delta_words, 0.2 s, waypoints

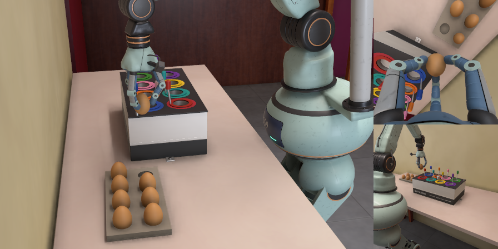R -124 449 1162, 0 100 0, -99 0 -16, 38, tips 0 -27 146, 23 14 146, -23 13 146. Base. Camera 655, 0 41 91, 100 1 0

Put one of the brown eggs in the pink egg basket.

R left 5 up 35 away 42 ccw 4 close 15t500507498i492495497m508495497 B500500500
